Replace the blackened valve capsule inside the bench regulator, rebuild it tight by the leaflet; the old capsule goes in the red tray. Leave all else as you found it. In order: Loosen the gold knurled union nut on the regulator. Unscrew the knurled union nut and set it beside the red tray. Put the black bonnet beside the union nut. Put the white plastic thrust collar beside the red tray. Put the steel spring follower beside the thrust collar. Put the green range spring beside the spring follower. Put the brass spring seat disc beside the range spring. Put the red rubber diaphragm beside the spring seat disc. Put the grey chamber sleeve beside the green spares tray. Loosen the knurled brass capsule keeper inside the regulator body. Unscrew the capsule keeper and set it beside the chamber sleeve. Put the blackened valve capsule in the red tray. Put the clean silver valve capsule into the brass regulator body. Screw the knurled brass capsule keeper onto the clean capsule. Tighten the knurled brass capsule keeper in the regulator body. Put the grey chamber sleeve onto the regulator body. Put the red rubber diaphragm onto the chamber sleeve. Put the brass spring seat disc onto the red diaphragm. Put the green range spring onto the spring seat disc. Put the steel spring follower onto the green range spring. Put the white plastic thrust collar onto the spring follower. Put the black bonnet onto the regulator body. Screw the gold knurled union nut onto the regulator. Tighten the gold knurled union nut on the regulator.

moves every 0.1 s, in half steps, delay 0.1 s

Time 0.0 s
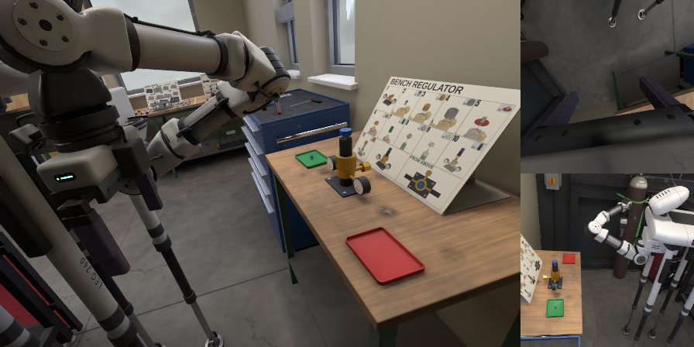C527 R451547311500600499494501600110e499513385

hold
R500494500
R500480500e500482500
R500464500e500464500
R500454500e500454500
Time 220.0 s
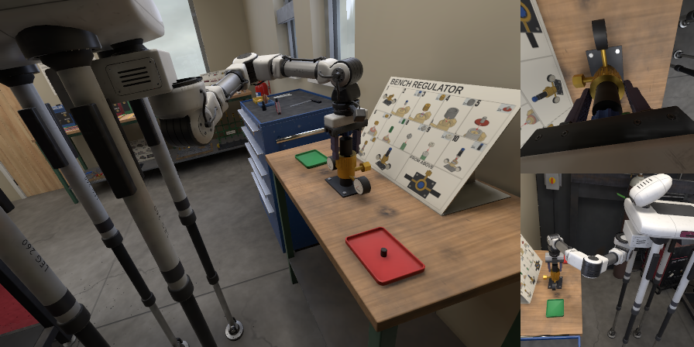C527 R551582418500600500403500477058e485514480

R501500499500606500500
R501500499500606500500e502520504
R501500499499608501500
R501500499499608501500e502520504
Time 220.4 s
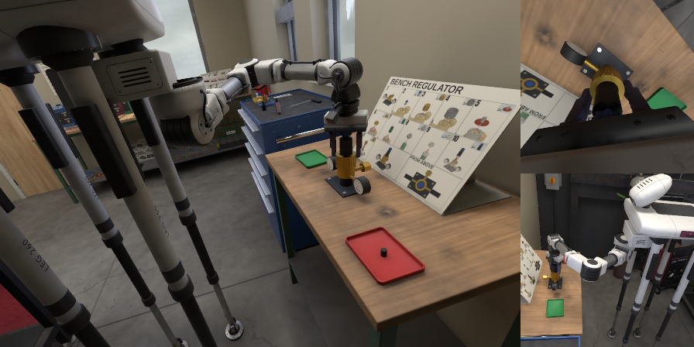C527 R551582418500600501415500553058e486518481

R500500500499608501500
R500500500500608500500e500516503
R500500500499606499500
R501500499497606500500e503516500
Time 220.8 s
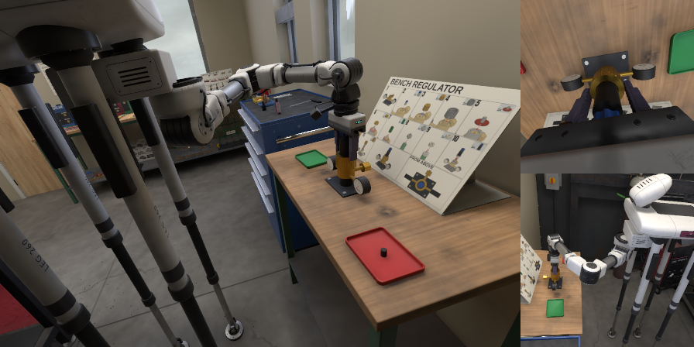C527 R551582418500600501480500598058e486523481

R501500499499606501500
R500500500497606500500e497514503
R500500500497606500500
R500500500497606500500e497516503
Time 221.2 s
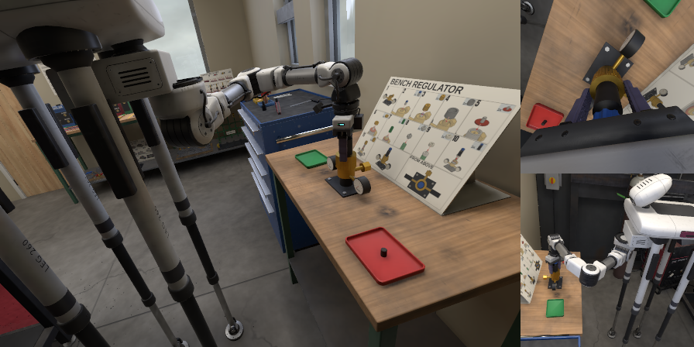C527 R551582418500600501556499583059e486526482

R500500500499606501500
R500500500499606501500e504514498
R501500501499606501500
R501500501499606501500e504512498
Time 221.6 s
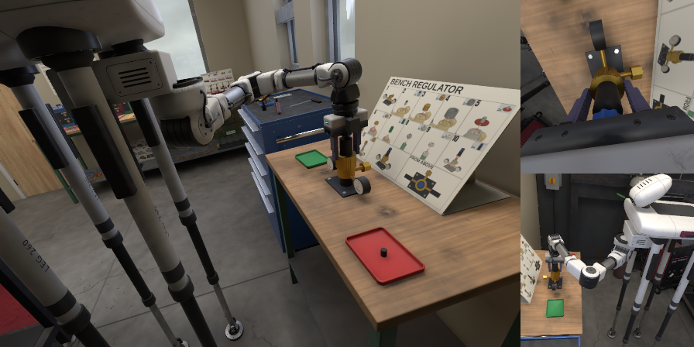C527 R551582418501600500599499517058e486529482

R501500501500606503500
R501500501500606503500e505504497
R501500501500606503500
R501500501500606503500
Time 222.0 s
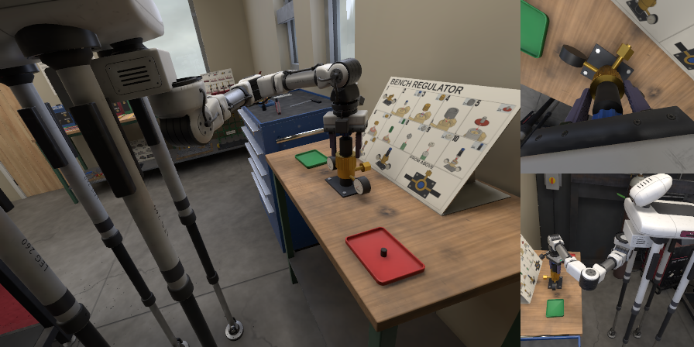C527 R551582418501600499581499441059e486532482

R501500501501606501500e504504498
R501500501501606501500
R503500500500600500500
R503500500501562499500e505502497
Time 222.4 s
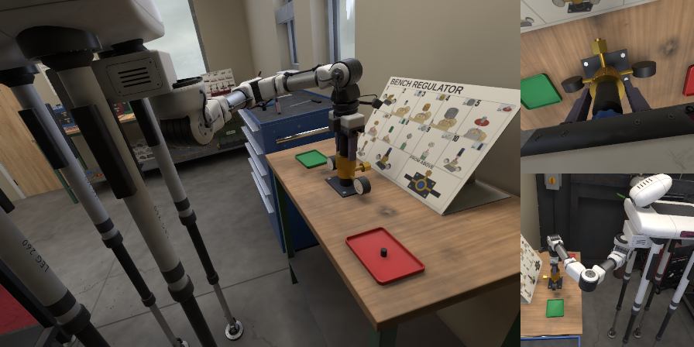C527 R551582418500600499514499401059e487534482

R503500500501522499500
hold
hold
R503500500501500499510
hold
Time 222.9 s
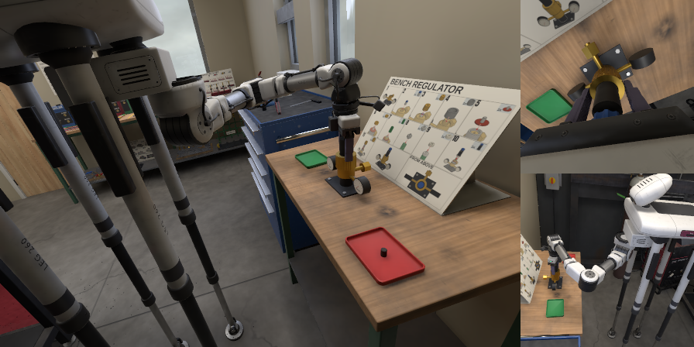C527 R551582418500600499495499400058e487535482

hold
hold
hold
hold
R499500501500492500500
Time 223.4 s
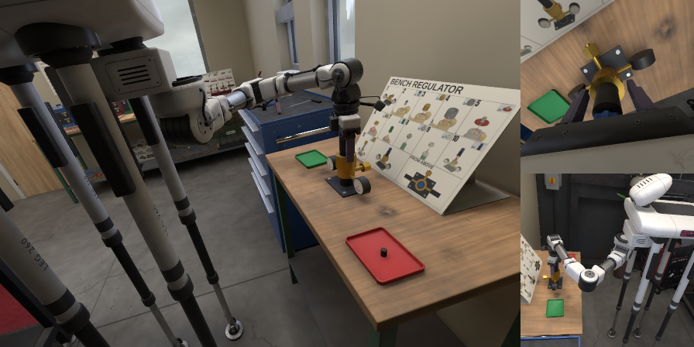C527 R551582418500600500495500400068e487534482

R499500501500454500500
R500500500500414500500
R500500500500398500500e497486500
R500500500500394500500
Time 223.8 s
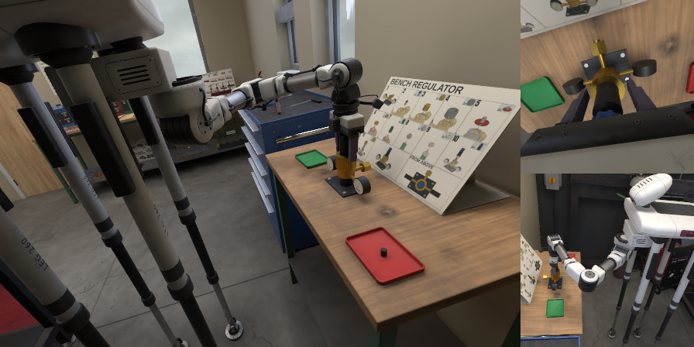C527 R551582418500600500528500404068e487535482

R500498500501394501500e500486500
R500498500500394500500
R500500500500394500500e496486502
R500502500500394500500
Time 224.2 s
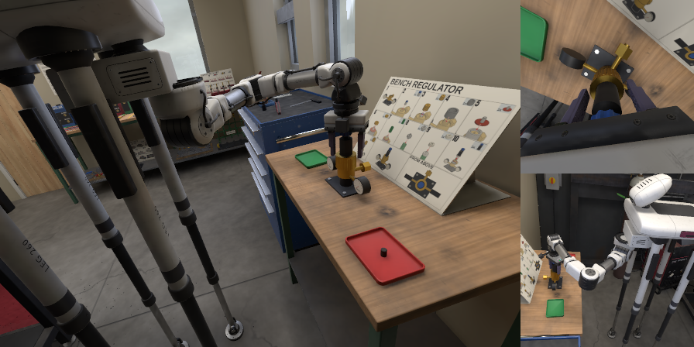C527 R551582418500600500588500453068e487532482

R500500500501394501500
R500500500500394500500e497486500
R500500500501394499500
R500498500500394500500
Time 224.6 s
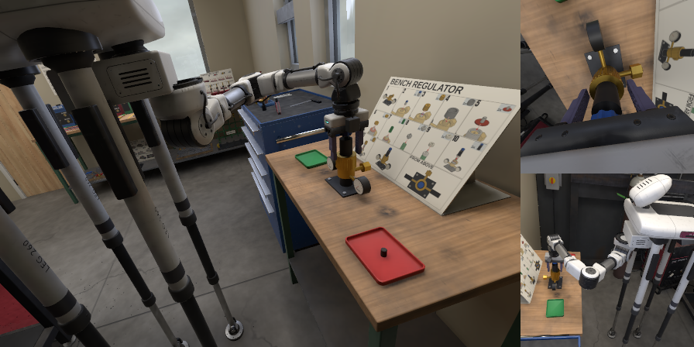C527 R551582418500600500595500531068e486529482

R501498499500394500500e501486499
R500500500500394500500
R499500499500394500500e499482499
R500502500500394500500
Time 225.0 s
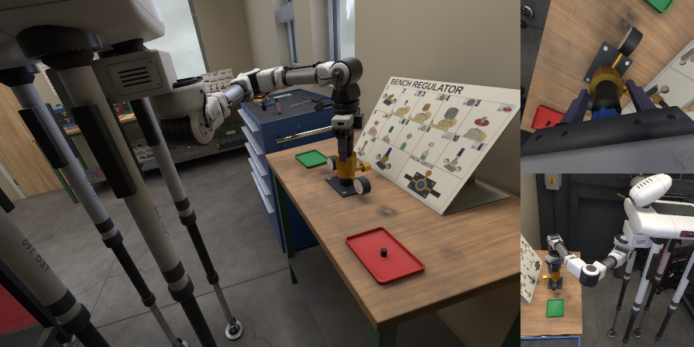C527 R551582418501600500544500590068e486526482

R500500500500394500500e500482497
R500498500500394500500
R500498500500394500500e500484497
R500500500500394500500
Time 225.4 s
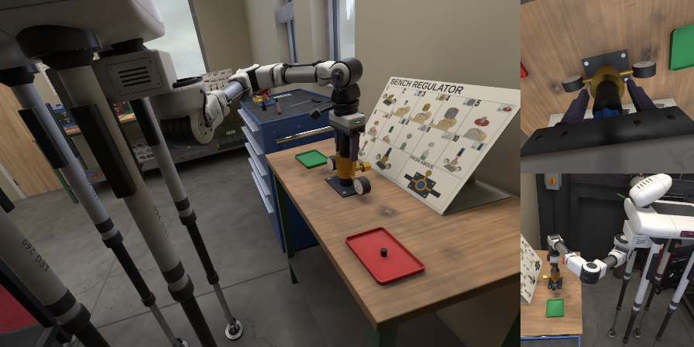C527 R551582418500600500466500594068e486523481

R500500500500394500500e498478496
R500500500500394500500
R500500500500394500500e498478496
R500500500500394500500
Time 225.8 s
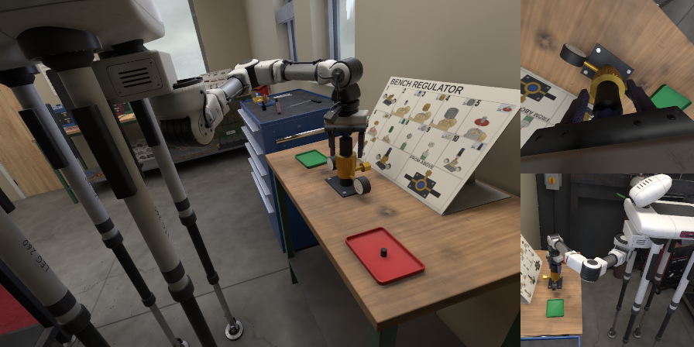C527 R551582418500600500409500541068e485519481

R499500501500394500500
R500500500500402500500e498478496
R500500500500438500500
hold
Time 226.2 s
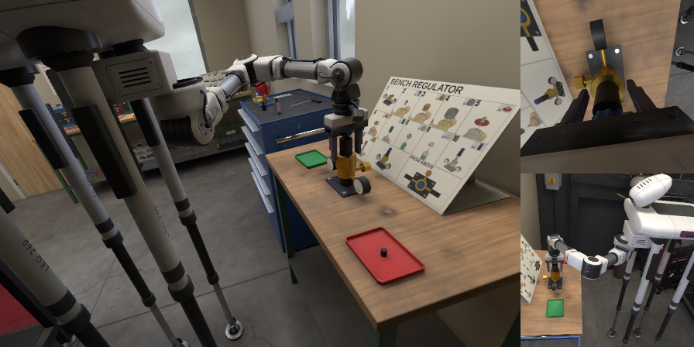C527 R551582418500600500407500465068e485514480

hold
R500500500500500500460
R500500500500500500460
R500500500500500500460
hold
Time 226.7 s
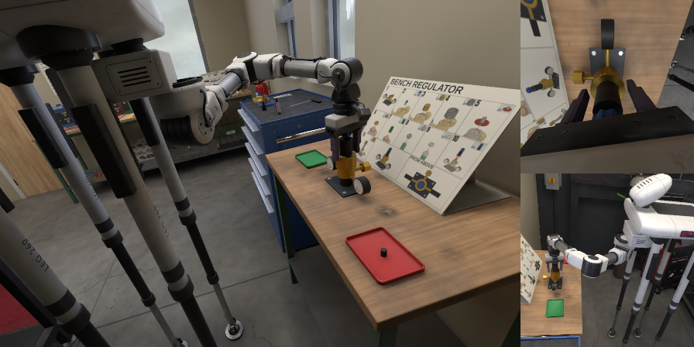C527 R551582418500600500410500455068e485513480

R500500500500500500460
R501500501500500500490
R501500501500508500490
R501500501500544500490
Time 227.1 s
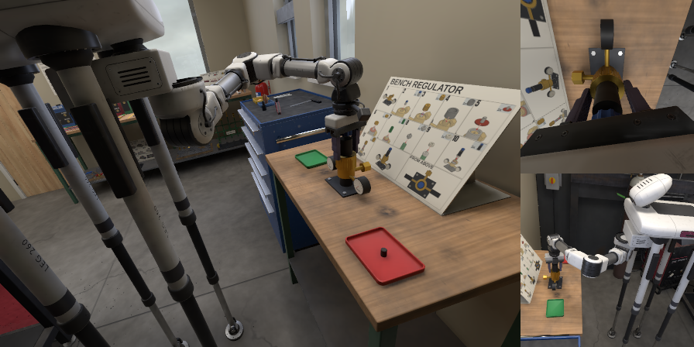C527 R551582418500600500410500455058e485513480

R501500501500584500500e503518503
R501500501500604500500
R501500501500608500500e502522504
R503500500500608500500
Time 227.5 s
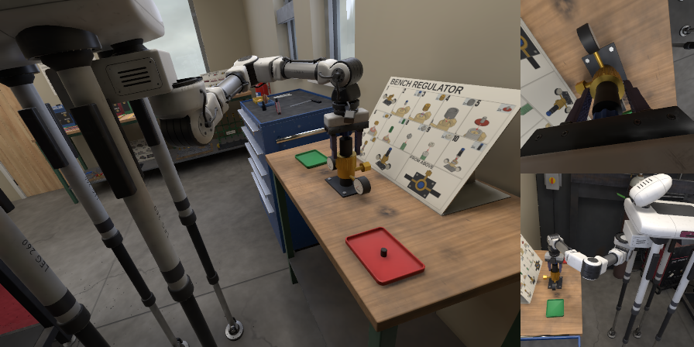C527 R551582418500600500400500506058e485517480

R501500501500608500500e500514503
R501500501500608500500
R501500501500606500500
R501500501499606501500e499516504
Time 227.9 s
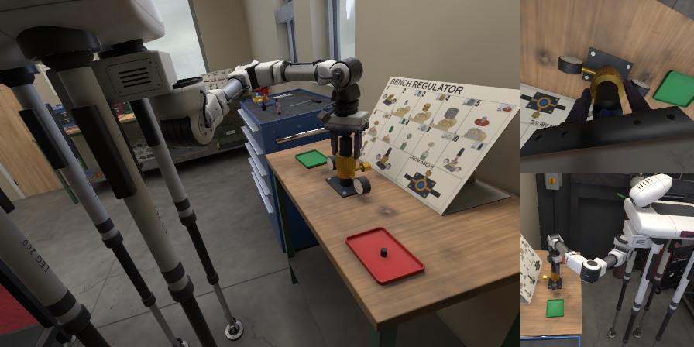C527 R551582418500600500428500569058e486521481

R503500500499608501500
R503500500499608499500
R503500500499606499500e500516503
R501500501497606500500
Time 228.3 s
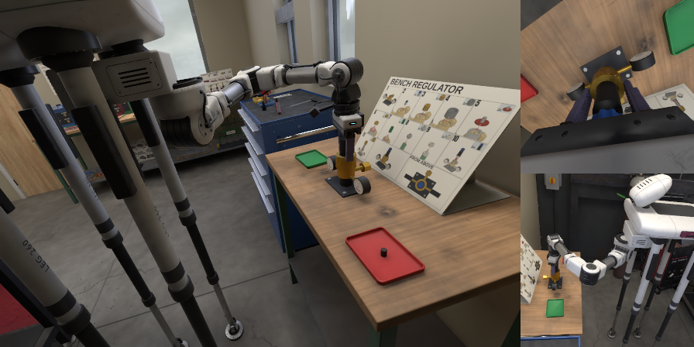C527 R551582418500600501510499600058e486525481

R501500501497608500500e499514501
R503500500497608500500
R501500499499606501500e503516500
R501500499499606501500e504512498
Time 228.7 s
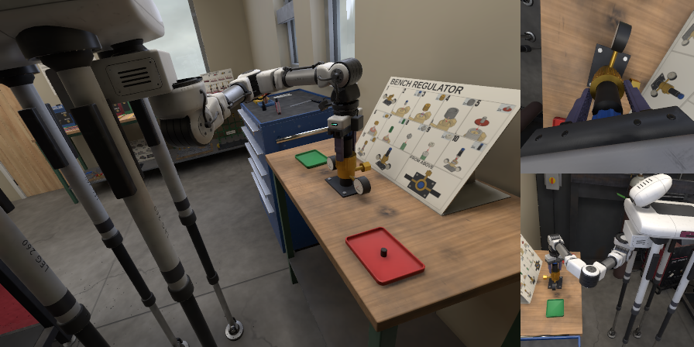C527 R551582418501600501578499562058e486528482

R501500501499608501500
R501500501499608501500e500510500
R501500501499606501500
R501500501500606503500e503506500
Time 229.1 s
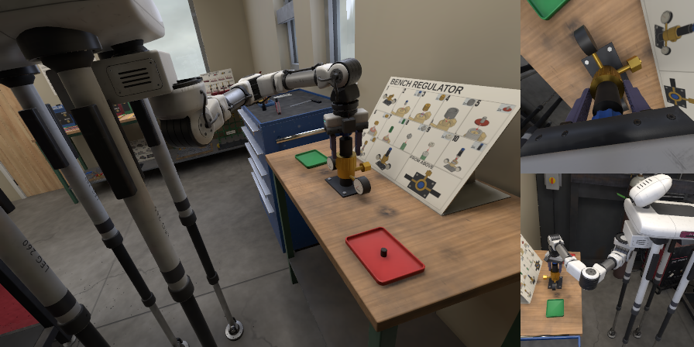C527 R551582418501600500599499487058e486531482

R503500500500606503500
R503500500501608501500
R501500501501608501500e503506500
R501500501500606500500
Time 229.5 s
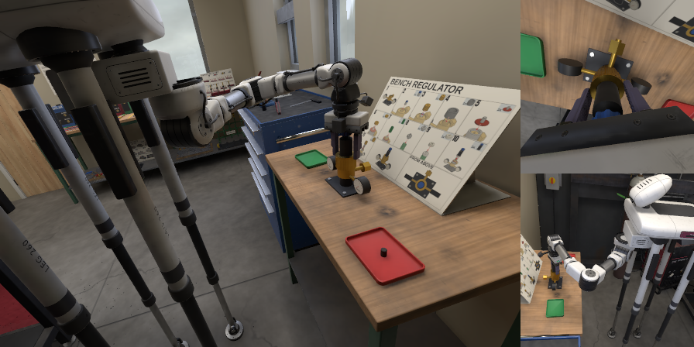C527 R551582418500600499560499420058e487534482

R501500501500600500500e503504500
R503500500501564499500
hold
hold
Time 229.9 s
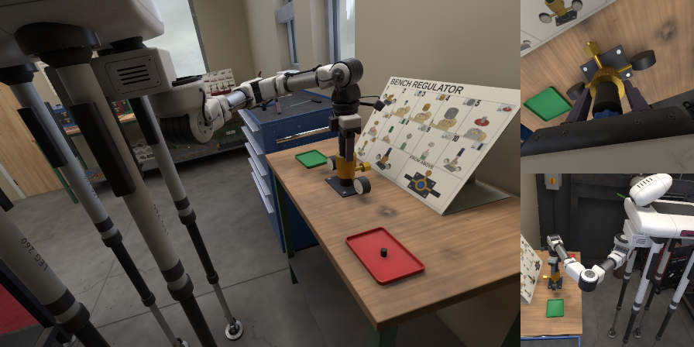C527 R551582418499600500497500400058e487534482

hold
R501500501500500500510
hold
hold
hold
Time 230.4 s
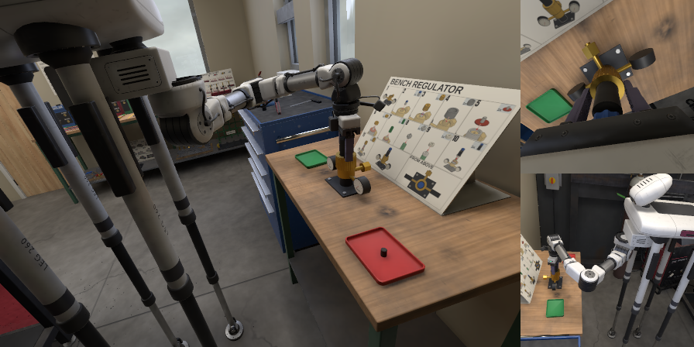C527 R551582418499600500496500400063e487535482

R500500500500492500500
R499498499501456499500
R500500500501416499500e500496500
R500500500500398500500
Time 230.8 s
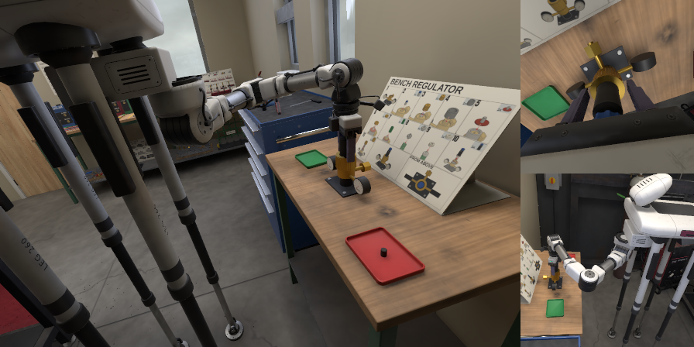C527 R551582418500600500510500400068e487535482

R500500500500396500500
R500500500500394500500
R500500500500394500500e497482500
R500500500500394500500
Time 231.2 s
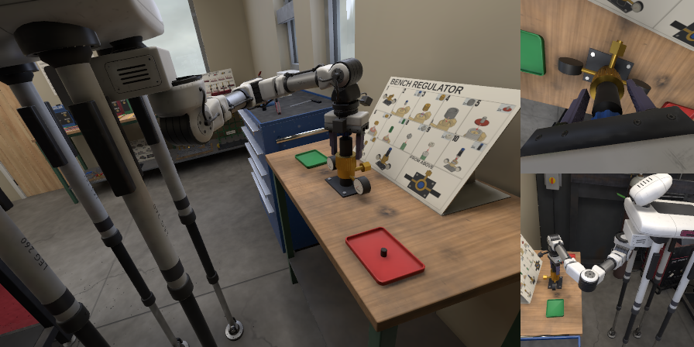C527 R551582418500600500577500436068e487535482

R500498500501394501500e500484500
R500500500500394500500
R500500500500394500500e497488500
R500500500500394500500
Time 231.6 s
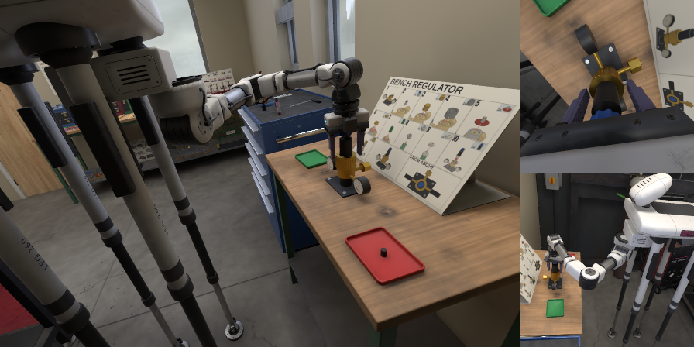C527 R551582418500600500599500511068e487531482

R500498500500396500500
R500498500500396500500e501488499
R500500500501394501500
R500500500501394501500e501484499
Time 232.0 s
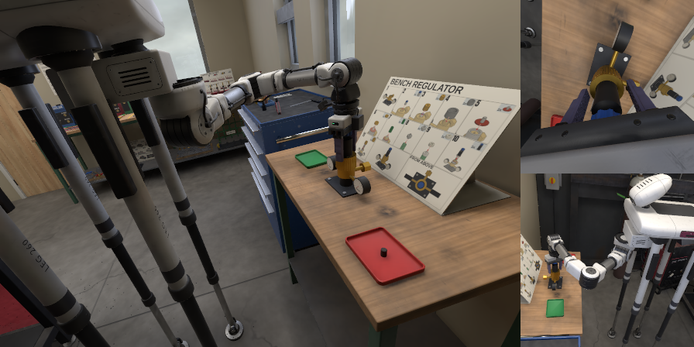C527 R551582418500600500562500579068e486529482

R500502500500394500500
R500500500501394499500e497486500
R500500500501394499500
R500498500500394500500e499484499
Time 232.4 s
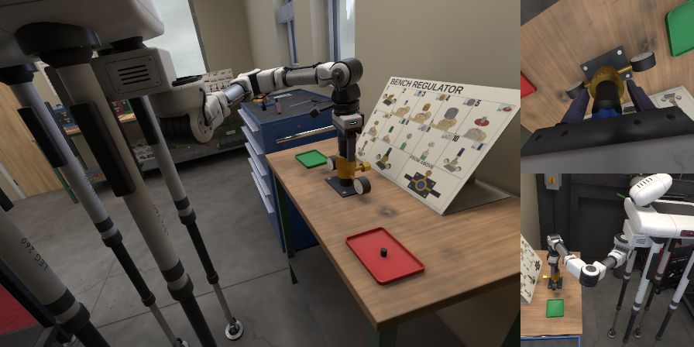C527 R551582418500600500486500599068e486526482

R500500500500394500500
R500500500500396500500e499484499
R500500500500396500500
R500500500500394500500
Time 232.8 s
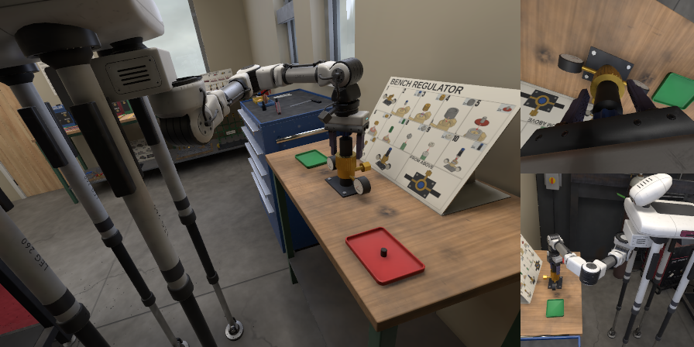C527 R551582418500600500420500559068e486523481

R500500500500394500500e500484497
R500498500500394500500
R500498500501402499500e496478499
R500500500500438500500
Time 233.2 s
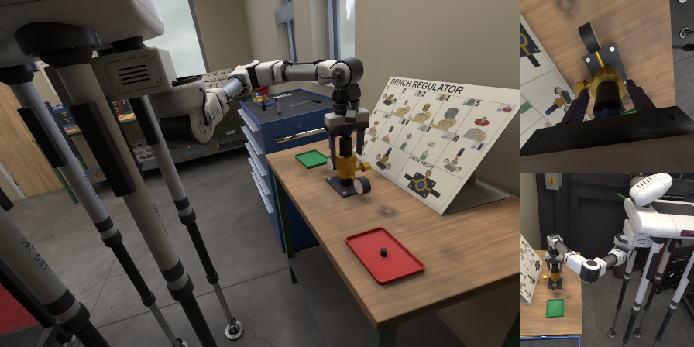C527 R551582418500600500401500484068e486520481

R500500500500478500500
hold
R500500500500502500460
R500500500500502500460
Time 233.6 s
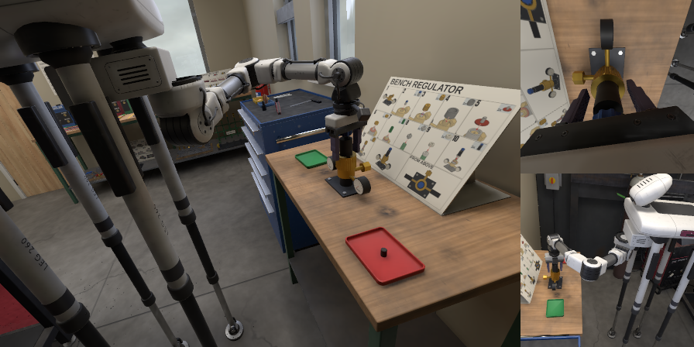C527 R551582418500600500410500457068e486518481

R500500500500500500460
hold
R500500500500500500460
R501500501500500500490
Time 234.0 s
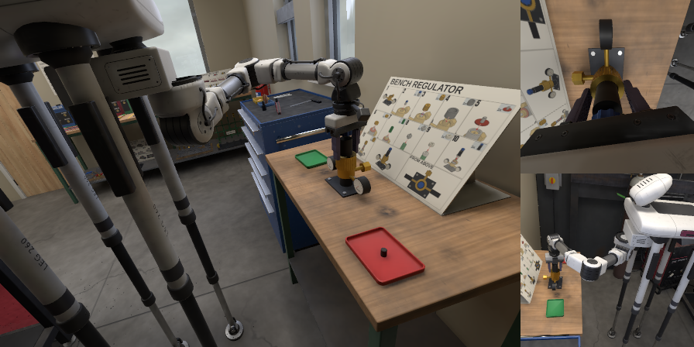C527 R551582418500600500409500458058e486518481

R501500501500508500490
R501500501500546500490
R501500501500586500500e500514503
R501500501500606500500
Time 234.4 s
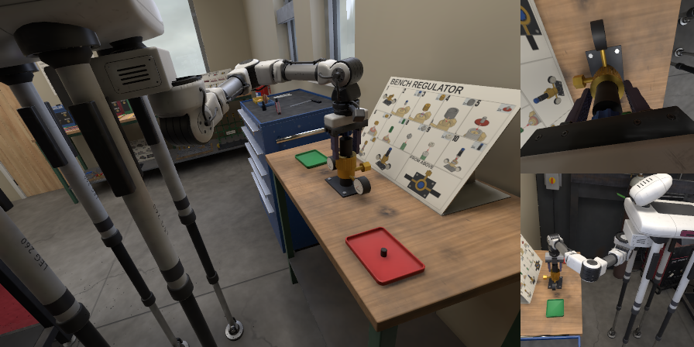C527 R551582418500600500402500480058e486519481

R501500501500610500500e500516503
R501500501499610501500
R501500501499608501500e500514503
R501500501500608500500
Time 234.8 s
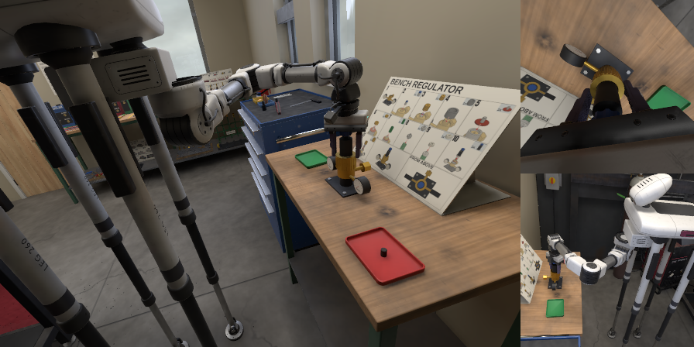C527 R551582418500600500413500549058e486523481

R501500501500610500500e501514501
R503500500500610500500
R503500500500608500500e501512501
R503500500499608499500
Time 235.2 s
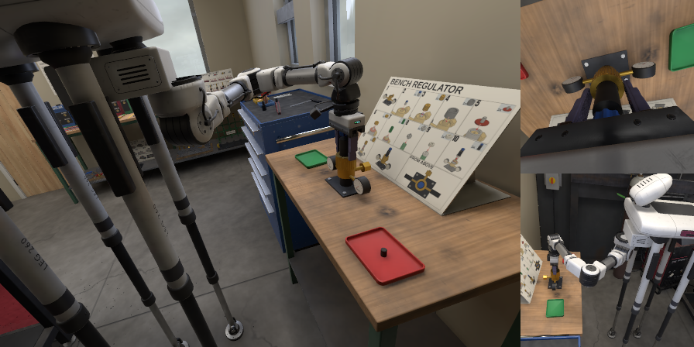C527 R551582418500600500486500599058e486526482

R503500500499610499500e499510501
R503500500499610499500
R503500500497608500500
R503500500497608500500e499512501
